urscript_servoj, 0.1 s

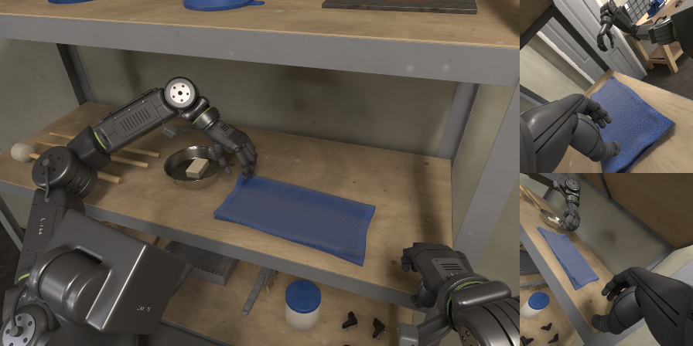R joints 99 106 -36 128 120 -80 15, 289 -336 106, 35 13 -93, 87 33 37, 32, tips 13 17 104, 17 62 105, 4 61 105, -10 62 102, -23 63 92. L joints 116 31 -86 77 140 -78 -43, 489 37 73, -1 -15 -99, 9 98 -15, 31, tips 12 -18 104, 18 -61 106, 3 -61 105, -10 -61 103, -24 -62 92. Torso joints 482. Camera -87 -274 558, 73 32 -60, 37 -93 -5
servoj([1.7295, 1.8563, -0.6257, 2.2268, 2.0916, -1.4036, 0.2544]) # right
rq_move(153) # right
set_thumb([0.013, 0.017, 0.104]) # right
set_index([0.017, 0.062, 0.105]) # right
set_middle([0.004, 0.061, 0.105]) # right
set_ring([-0.010, 0.062, 0.102]) # right
set_little([-0.023, 0.063, 0.092]) # right
servoj([2.0295, 0.5493, -1.5058, 1.3421, 2.4509, -1.3573, -0.7459]) # left
rq_move(158) # left
set_thumb([0.012, -0.018, 0.104]) # left
set_index([0.018, -0.061, 0.106]) # left
set_middle([0.003, -0.061, 0.105]) # left
set_ring([-0.010, -0.061, 0.103]) # left
set_little([-0.024, -0.062, 0.092]) # left
set_torso([0.482])

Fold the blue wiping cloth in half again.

rq_move(152) # right
set_thumb([0.013, 0.018, 0.104]) # right
set_index([0.017, 0.063, 0.105]) # right
set_middle([0.003, 0.062, 0.105]) # right
set_little([-0.024, 0.063, 0.092]) # right
servoj([2.0177, 0.5612, -1.5094, 1.3632, 2.4439, -1.3430, -0.7485]) # left
rq_move(157) # left
set_ring([-0.010, -0.061, 0.102]) # left
